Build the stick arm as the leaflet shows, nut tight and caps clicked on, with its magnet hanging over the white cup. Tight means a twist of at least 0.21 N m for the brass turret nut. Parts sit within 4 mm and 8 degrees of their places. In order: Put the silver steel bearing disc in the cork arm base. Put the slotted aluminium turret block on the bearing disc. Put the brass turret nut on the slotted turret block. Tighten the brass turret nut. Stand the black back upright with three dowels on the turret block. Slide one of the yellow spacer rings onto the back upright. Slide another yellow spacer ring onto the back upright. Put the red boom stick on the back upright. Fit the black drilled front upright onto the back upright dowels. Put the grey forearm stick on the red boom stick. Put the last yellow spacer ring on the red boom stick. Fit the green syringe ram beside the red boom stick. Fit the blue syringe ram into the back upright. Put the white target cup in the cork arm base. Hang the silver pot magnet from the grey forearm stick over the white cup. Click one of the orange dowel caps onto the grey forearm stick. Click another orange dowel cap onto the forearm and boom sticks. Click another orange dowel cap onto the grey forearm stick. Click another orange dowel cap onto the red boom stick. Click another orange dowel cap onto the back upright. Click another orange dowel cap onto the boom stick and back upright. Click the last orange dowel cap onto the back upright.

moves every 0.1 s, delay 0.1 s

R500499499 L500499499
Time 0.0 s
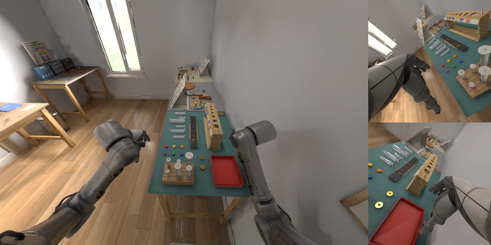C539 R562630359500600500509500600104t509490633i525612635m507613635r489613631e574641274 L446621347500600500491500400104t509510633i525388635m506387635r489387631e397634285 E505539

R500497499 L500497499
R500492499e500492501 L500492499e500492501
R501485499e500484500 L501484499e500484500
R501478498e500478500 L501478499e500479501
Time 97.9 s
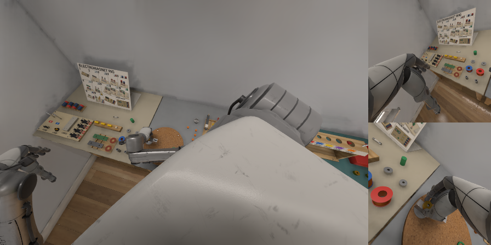C560 R434698333499600499519501598021t515532634i526568636m507569635r489547560e517645293 L376616275500600500569500428104t509510633i525388635m506387635r489387631e391628197 E456560

R502499501500468500500t500499500i500501500
R502499501500451500500i500501500m500501500e546499540
R502499500500446500500t500499500i500502500
R501499500500445500500t500497500i500504500m500505500e544484558
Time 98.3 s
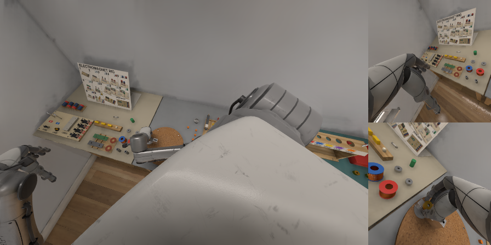C560 R434698334501600500482500598025t515529635i526569636m507571635r489547560e527645302 L377615275500600500569500428104t509510633i525388635m506387635r489387631e391628197 E456560

R501499500499445501500t499496500i500504500m500503500
R501499500498445501500t500497500i500504500m500501500r500499503
R501498500498445501500r500497506e514457573
R501498500498444501500r500497507
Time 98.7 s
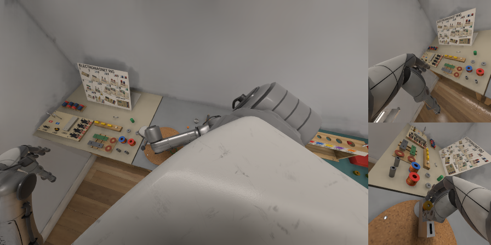C560 R434698333501600501411500546032t515526635i526575636m507574635r489546562e543631334 L376615275500600500569500428104t509510633i525388635m506387635r489387631e391628197 E456560

R501498500498444500500t500501500i499500500r500498507
R501498500498449500500m500501500r500499505
R501497501497456500500
R501497501497460500500r500500502
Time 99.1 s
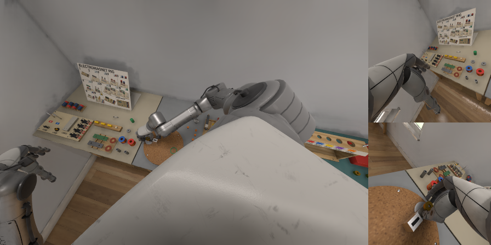C560 R434698332501600502402501478031t515527634i526575636m507574635r489544569e536612355 L376615275500600500569500428104t509510633i525388635m506387635r489387631e391628196 E456560

R501497502498467500500t500501500i500495500m500496500e425425531
R500497498498476499500i500493500m500495500
R501498499499484499500t500501500m500495500e408432497
R500497505501487499500t501505499i500497499m500499499e412441484
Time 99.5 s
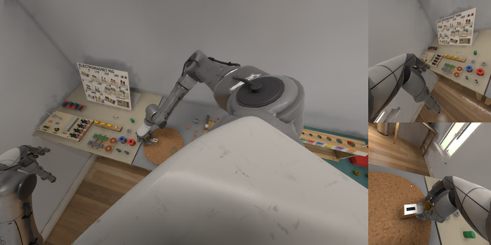C560 R434698331499600499424499435029t515526635i525571636m507571635r489544571e509584368 L377615275500600500569500428104t509510633i525388635m506387635r489387631e391628196 E456560

R500496505502487499500t502517496i499494498m500495498r500500498e429459477
R502496499500485499500t503528491i498487495m500489495r500500497e451478478
R501497499500485499500t503527492r500500497e471492484
R501497498500486499500t502523493r500500497e486500491
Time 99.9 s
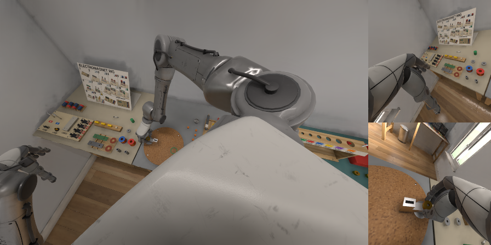C560 R435698334499600500439500421021t515531634i525568635m507568634r489544569e483568363 L377616275500600500569500428104t509510633i525388635m506387635r489387631e392628196 E456560

R502498498500489500500t502525491i498486495m499490496r500500497e495505496
R502499498499497500500t502526491r500500497e505506501
R502499498499514500500t502526491r500500497e532514515
R501499496500530500500t502524492i499487496m500491497r500501497
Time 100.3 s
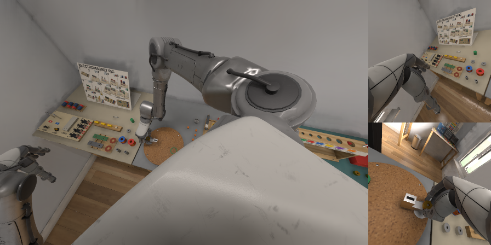C560 R434698333500600500451500413020t515532634i525568635m506567634r489544566e481569361 L377615275500600500569500428104t509510633i525388635m506387635r489387631e392628196 E456560

R502499495500536500500t502523492i499489496m500493497r500501497
R502498497499538501500t502522493i499492498m500495498r500501497e597569503
R502498499500540501500t502521494i499495499m500496499r500501498e586571485
R501498500501544501500t501519494i499497499m500495498e572571469
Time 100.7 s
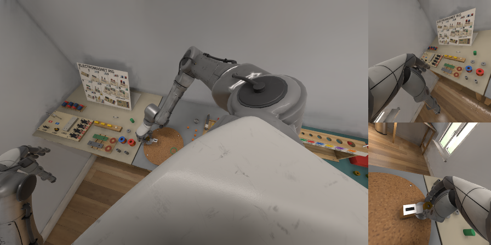C560 R434698332502600499417501445019t515530634i526564634m507567634r489545562e513588368 L377615274500600500569500428104t509510633i525388635m506387635r489387631e391628196 E456560

R500499499501549501500t501517495r500502499
R500499499501555501500t501516496e545573440
R501498500502557501500t501517495i499496499
R501499500502557501500t501518494i499495498m500493497e507556433
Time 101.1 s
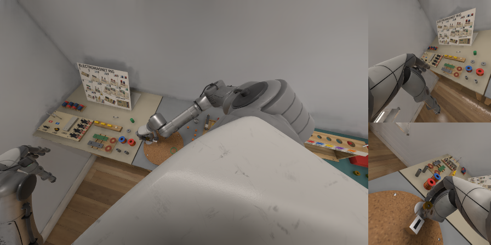C560 R434698333502600499401502512020t515531634i525566635m507568635r489547560e538617351 L377615275500600500569500428104t509510633i525388635m506387635r489387631e391628196 E456560

R501499500502557501500t501518494
R501499500502558500500t501518495i499494498e476539435
R502499500501557499500t501521494i499493498m499491496
R502499500501557499500t501522493i498491498m499489496e455519448
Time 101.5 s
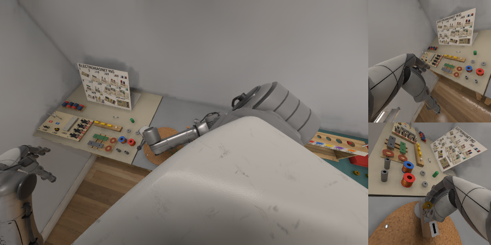C560 R434698333499600499443501582020t515532634i526566635m507569635r489547560e536637324 L376615275500600500569500428104t509510633i525388635m506387635r489387631e391628197 E456560

R502499500501557499500t501523493e448510456
R502498500501548498500t501521493
R503499499501527498500t501519494i499492498m500490496
R503499499t500517495i499493498m500492497
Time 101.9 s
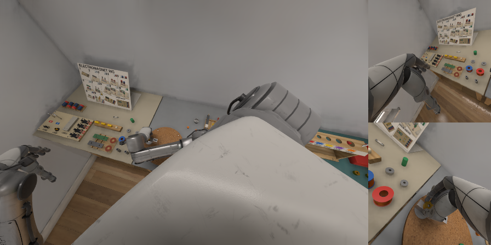C560 R434698334499600499517501599019t516532634i525566635m506569635r489547560e518643304 L376616275500600500569500428104t509510633i525388635m506387635r489387631e391628197 E456560

Rt500515496i499494498
Rt500513496i499495498m500493497
Rt500508498i499497499m500496498
Rt500502500i500499500m500499500
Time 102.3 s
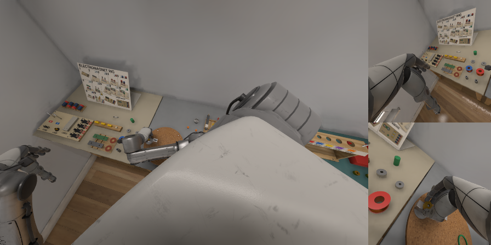C560 R434698333500600501525500597020t515532634i526567635m507569635r489547560e516643302 L377615275500600500569500428104t509510633i525388635m506387635r489387631e391628197 E456560

Rt500499500i500500501m499500500
Ri500501500m500501500
Rt500499500
Ri500501499
Rt499496500i500503500m500504500
Rt499494500i499509500m500506500r500498504
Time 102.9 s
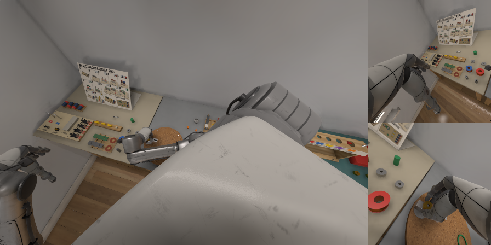C560 R434698333500600500525500597025t515530634i526569636m507571635r489547560e516643302 L377616275500600500569500428104t509510633i525388635m506387635r489387631e391628197 E456560

Rr500499505
Rt500498500i500505500m500502500r500499506
Rr500499506
Ri500499500r500499505
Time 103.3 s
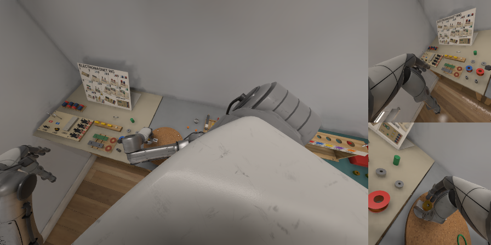C560 R434698333500600500525500597037t514524634i525578636m507577635r489545566e516643302 L376615275500600500569500428104t509510633i525388635m506387635r489387631e391628197 E456560

R501497500500498500500r500498504
R501490500500491500500
R501485500500484500500
R502484500500482500500
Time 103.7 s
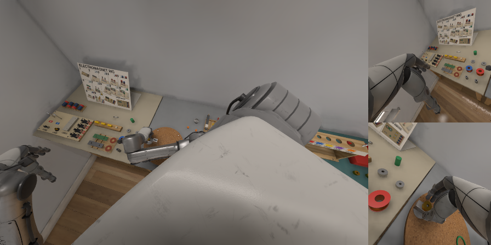C560 R434696333500600500519500598036t514525634i525577636m507576635r489543571e517643304 L377616275500600500569500428104t509510633i525388635m506387635r489387631e391628197 E456560

R502483501500482500500e516496521
R501479504499482500500
R501474508499482500500
R501468512500482501500
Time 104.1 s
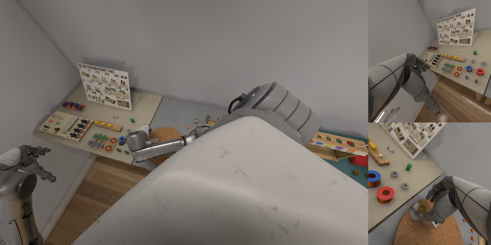C560 R434689334501600500492500600036t514525634i525577636m507576635r489543571e524642312 L376616275500600500569500428104t509510633i525388635m506387635r489387631e391628197 E456560

R501465515500482501500e513488532
R501463517500482500500
R502463518500482500500
R502463517499483500500
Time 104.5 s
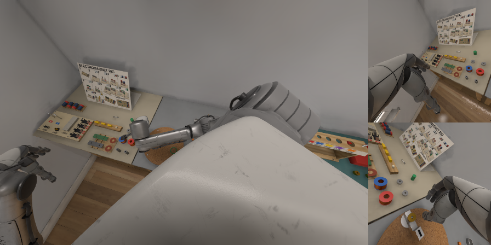C560 R434674340500600501466499594036t514525634i525577636m507576635r489543571e530637324 L376615275500600500569500428104t509510633i525388635m506387635r489387631e391628197 E456560

R501462517499483500500e509480533
R501462517500482500500e508477534
R502462517500482500500e509476533
R502463516499482500500e508474532
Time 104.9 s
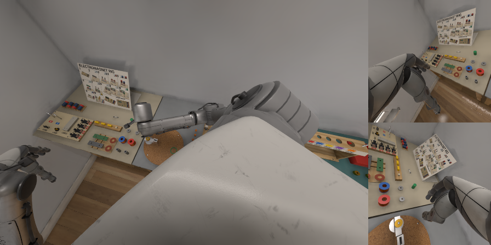C560 R434659348500600501442500582036t514525634i525577636m507576635r489543571e535629338 L376615275500600500569500428104t509510633i525388635m506387635r489387631e391628197 E456560

R501462517499482500500
R501462517500482500500
R501463517500482500500
R501463517499482500500
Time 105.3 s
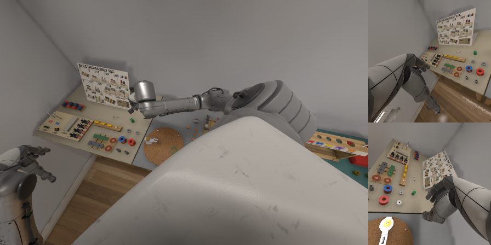C560 R435643355501600501422500563036t514525634i525577636m507576635r489543571e539617351 L376615275500600500569500428104t509510633i525388635m506387635r489387631e391628197 E456560

R501462517499482500500
R501462517500483501500
R501467514500486501500
R501481507499492500500
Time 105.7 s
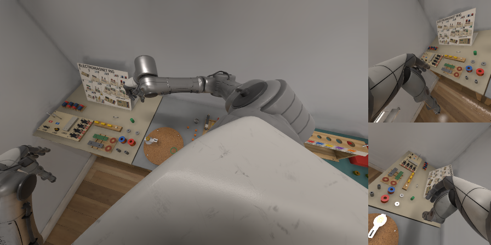C560 R435627362500600501408500540036t514525634i525577636m507576635r489543571e542604361 L376615275500600500569500428104t509510633i525388635m506387635r489387631e391628196 E456560

hold
hold
hold
hold
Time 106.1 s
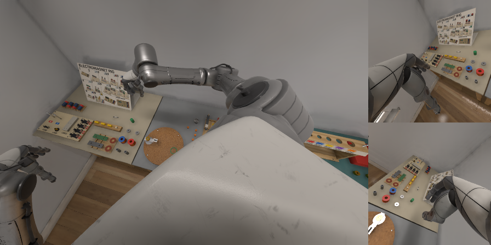C560 R435623364500600500406501533036t514525634i525577636m507576635r489543571e543599364 L377615275500600500569500428104t509510633i525388635m506387635r489387631e391628197 E456560

hold
B497505499
B490516496
B483529493
B477539491
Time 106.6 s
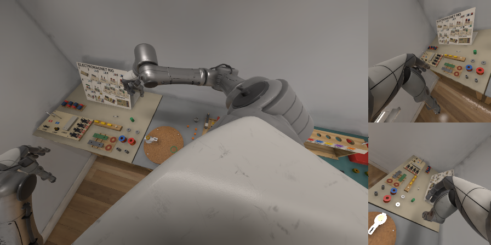C560 R435623363500600499406501534036t514525634i525577636m507576635r489543571e542599363 L376615274500600499569499428104t509510633i525388635m506387635r489387631e391628195 E456560

B472546489
B470550488
B471549488
B474543490
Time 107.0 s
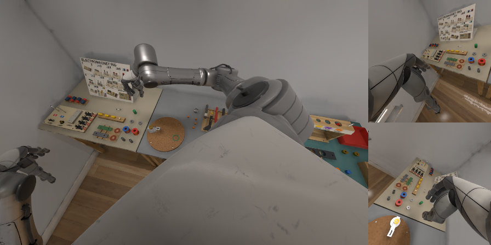C560 R435622364500600500406500533036t514525634i525577636m507576635r489543571e543600368 L377615275500600500569500428104t509510633i525388635m506387635r489387631e392629200 E456560

B479534492
B487523495
B495511497
B501506495
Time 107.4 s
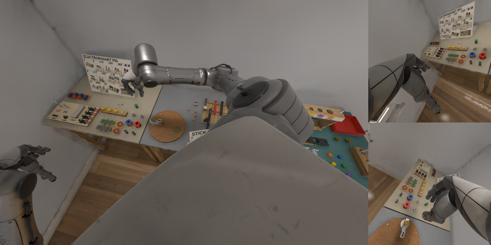C560 R435622365501600500406500534036t514525634i525577636m507576635r489543571e543600367 L376615276500600500569500428104t509510633i525388635m506387635r489387631e391628199 E456560

B506509488
B510516478
B515524469
B519531461
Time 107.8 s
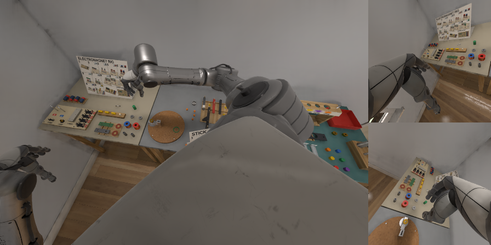C560 R434623364500600499406500534036t514525634i525577636m507576635r489543571e541600363 L376615275500600499569500428104t509510633i525388635m506387635r489387631e391628194 E456560

B523537452
B526542445
B530547439
B533551433
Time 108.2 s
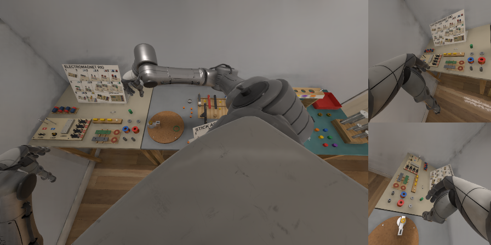C560 R434623364500600500406500534036t514525634i525577636m507576635r489543571e542600366 L376615275500600500569500428104t509510633i525388635m506387635r489387631e394628195 E456560

B536554429
B538557426
B539559423
B539559421
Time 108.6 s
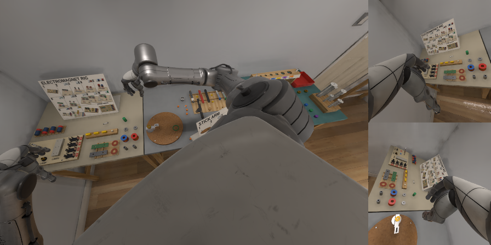C560 R435623364500600500406500534036t514525634i525577636m507576635r489543571e542600366 L376615275500600500569500428104t509510633i525388635m506387635r489387631e395628195 E456560

B540559421
B539559423
B538557425
B536554428
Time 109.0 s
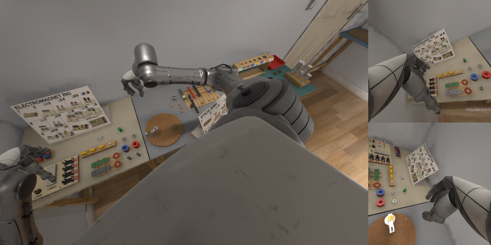C560 R435623364501600500406501534036t514525634i525577636m507576635r489543571e542600366 L376615275500600500569500428104t509510633i525388635m506387635r489387631e395628195 E456560

B534552432
B530548438
B527543445
B524538451
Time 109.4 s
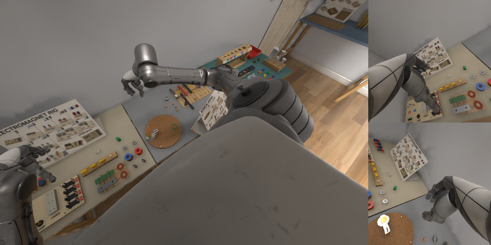C560 R435623364501600500406501534036t514525634i525577636m507576635r489543571e543600366 L377616275500600500569500428104t509510633i525388635m506387635r489387631e395628195 E456560

B520532458
B515525467
B511518477
R504499500 B507511486
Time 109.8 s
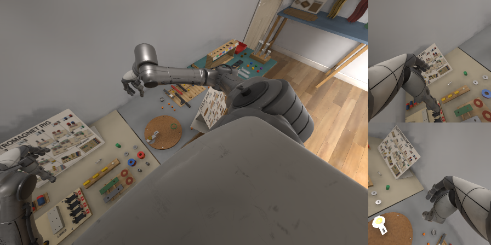C560 R435623364501600500406501534036t514525634i525577636m507576635r489543571e544600364 L377616275500600500569499428104t509510633i525388635m506387635r489387631e393628196 E456560

B503505494
hold
hold
hold
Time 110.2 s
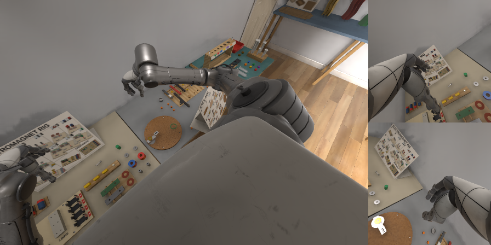C560 R435623364500600500406500534036t514525634i525577636m507576635r489543571e543600364 L377615275500600500569500428104t509510633i525388635m506387635r489387631e391628196 E456560

hold
hold
E510496
E534486
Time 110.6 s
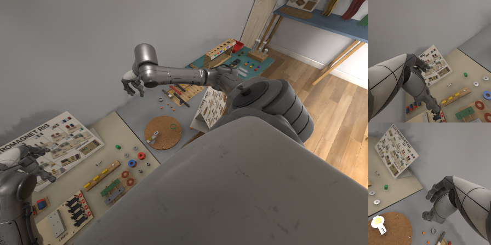C560 R435623364501600500406501534036t514525634i525577636m507576635r489543571e543600364 L377615275500600500569500428104t509510633i525388635m506387635r489387631e391628197 E456560

E561475
E576470
E568473
hold
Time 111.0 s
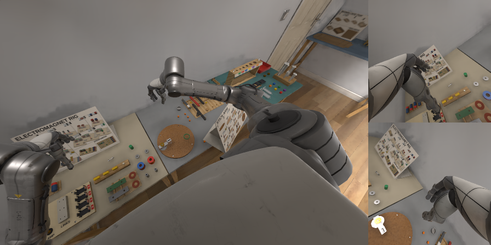C554 R467624374500600500417500555036t514525634i525577636m507576635r489543571e572601348 L389617301500600500550500413104t509510633i525388635m506387635r489387631e384630221 E470554

hold
hold
hold
hold
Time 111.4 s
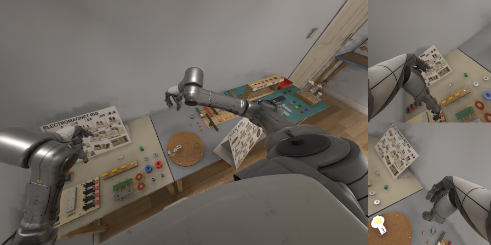C552 R482625375500600500423501564036t514525634i525577636m507576635r489543571e584602338 L397617311500600500540500409104t509510633i525388635m506387635r489387631e384631233 E476552

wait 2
R517503495501500505500t501503500i500496500m500497500
R535506491503501511500t501506500i500494500m500495500
R550508488503501514500i500494500m500495500
R556509486502501515500t501505500i500494500m500495500
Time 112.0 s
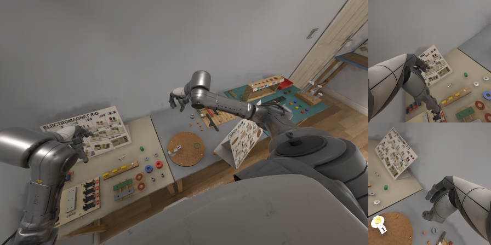C552 R489626373493600502423494564030t515527634i525573636m507574635r489543571e594603331 L397618311500600500540500408104t509510633i525388635m506387635r489387631e385630232 E476552

R557508485503501514500t501504500i500494500m500495500
R556506484504501513500t501504500i500493500m500495500
R554504482505501513500t501504500i500493500m500495500
R554502480506501513500t501504500i500493500m500495500
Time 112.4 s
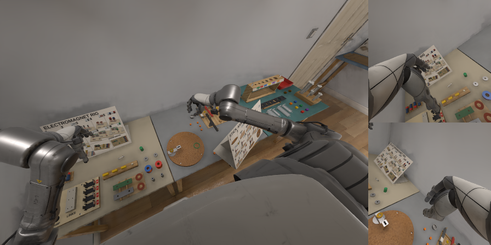C552 R511629368473596506427475564017t516533634i525566636m507568636r489543571e619601306 L397617312500600500540500408104t509510633i525388635m506387635r489387631e383631233 E476552

R554500478507501512500t501504500i500493499m500495500
R554499477508501512500t501504500i500493499m500494500
R553498477509502512500t501504500m500494500
R552498477509502511500t501504500m500494500
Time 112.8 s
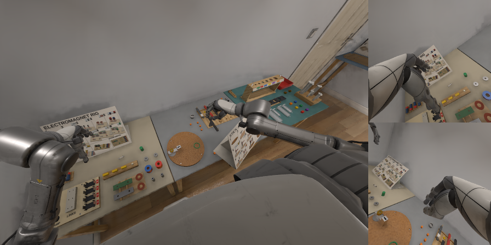C552 R533629360455588516435456561005t516538634i525557635m507561636r489543571e637588277 L397617312500600500540500408104t509510633i525388635m506387635r489387631e383631233 E476552

R552500476509502510500t501504500
R551503476509502510500t501504500m500497499
R549509476508502509500t501504500
R548515474507502507500t500504499i500498500m500497499
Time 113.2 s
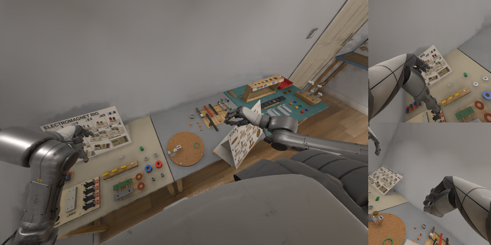C552 R555628351443577529445438556000t517542634i525555635m507555636r489543571e644565262 L397617312500600500540500408104t509510633i525388635m506387635r489387631e383631234 E476552

R545523474506502505500t501515494i498492497m499493496r500501498
R541529474505502503500t503527487i496486494m499487493r500500497
R535535475504502502500t504534482i495483491m498485490r500500497e499511494
R531539476503502500500t504532483i495482491m500488492r500500497e498518494
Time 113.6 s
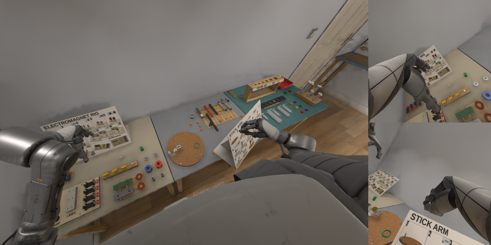C552 R574637341439569538452429551000t518547633i526555636m505551633r489544569e645560256 L397617312500600500540500409104t509510633i525388635m506387635r489387631e383630234 E476552

R527543478502502498500t503528485m500494497r500500497
R523546479500502496500t503526485m500498499r500500497
R519547480499502495500t503526485r500501497
R517547482499502495500t502524487i495481492m500499500r500501497
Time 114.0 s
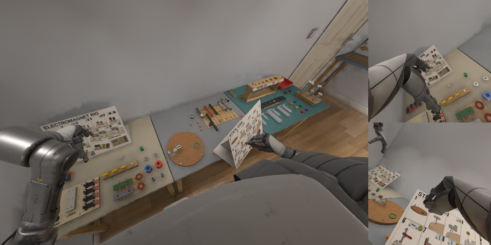C552 R587658331442569542452428551000t519552632i526557636m505541628r489544565e642573251 L397617312500600500540500409104t509510633i525388635m506387635r489387631e383630234 E476552

R515548482499502494500t503526485i494480491m500498499r500501497
R514549483499502494500t503526485i496478490r500501497
R513550484499502494500t503525486i498478490m500499499
R512550486499502494500t502523487i494481491r500502499
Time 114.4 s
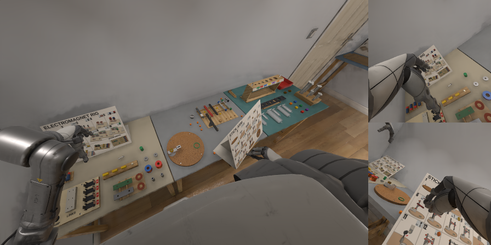C552 R593677325447573544449432552000t519553631i527558636m505541628r489545562e639584249 L397617312500600500540500409104t509510633i525388635m506387635r489387631e383630234 E476552

R507548490500502495500t503526485i495478490m500498499
R501543496500503495500t503526486
R493527505t503526486
R488509511t502522488i494479491m500500499
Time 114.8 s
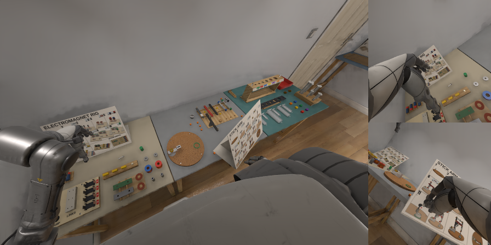C552 R597698321453576545446435554000t519553631i526559637m505541628r489547561e632600249 L397617312500600500540500409104t509510633i525388635m506387635r489387631e383630234 E476552

R490501508500500499500t501519490i494481492m500501501
Rt501519489r500499500
Rt501518490i491486494m500499500
Rt501515492i491487494m500500499
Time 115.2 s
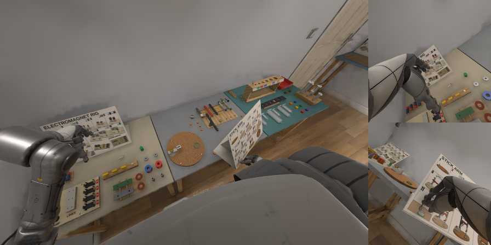C552 R593701325455577546446436554000t520557630i530555635m505542629r489547561e630603250 L397617312500600500540500409104t509510633i525388635m506387635r489387631e383630234 E476552

Rt501515491
Rt501516491i493482492r500500501
R499498499t502521487i494476490m500498499
Rt502522487i494476489r500501500
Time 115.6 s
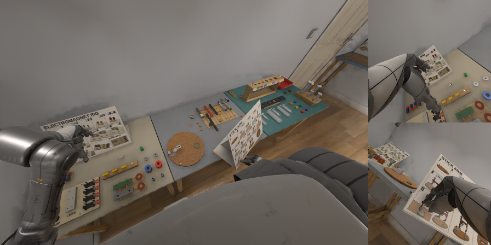C552 R594700325455577545446436555000t520556630i526561637m505542628r489546561e630603250 L397617312500600500540500409104t509510633i525388635m506387635r489387631e383630234 E476552

Rt502521487
Rt502521487
Rt502520488i492480491r500500499
Rt502520488
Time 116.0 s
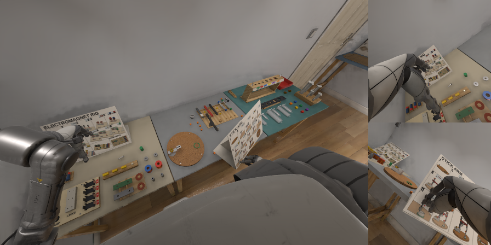C552 R593700325455577545446436554000t520557629i529557636m505541627r489547561e631602250 L397617312500600500540500409104t509510633i525388635m506387635r489387631e383630234 E476552

R498500501t502520488
R495500503t502520488i493477490
R493499504t502520488
R493499505t502520488
